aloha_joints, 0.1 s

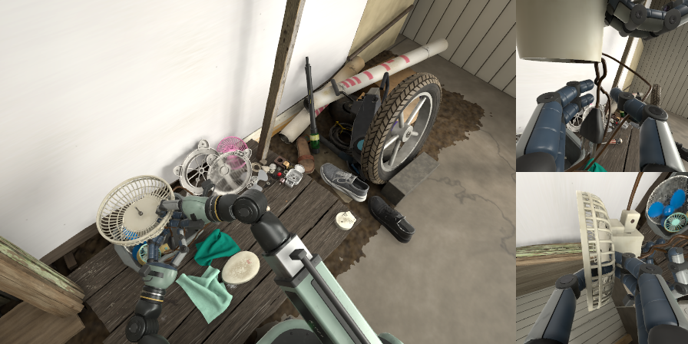R joints -1 115 42 37 -64 141, 638 -33 613, 70 55 -46, -35 -30 -89, 0, tips 0 6 138, 12 19 149, -12 18 149. L joints -3 79 30 112 -56 -9, 631 -44 496, 57 -80 20, -82 -53 21, 23, tips 0 20 146, 12 -20 147, -12 -19 147. Torso joints 19. Camera 250 83 1340, 36 -43 -82, -68 -72 8
[-0.045, 1.386, 0.030, 1.955, -0.980, -0.154, 0.18, 0.000, 0.020, 0.146, 0.012, -0.020, 0.147, -0.012, -0.019, 0.147, -0.010, 2.013, 0.042, 0.643, -1.117, 2.461, 0.00, 0.000, 0.006, 0.138, 0.012, 0.019, 0.149, -0.012, 0.018, 0.149, 0.019]

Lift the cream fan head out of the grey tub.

[-0.045, 1.386, 0.030, 1.956, -0.980, -0.155, 0.18, 0.000, 0.020, 0.146, 0.012, -0.019, 0.146, -0.012, -0.019, 0.147, -0.008, 2.013, 0.040, 0.650, -1.110, 2.455, 0.00, 0.000, 0.029, 0.118, 0.012, -0.016, 0.131, -0.012, -0.014, 0.134, 0.020]
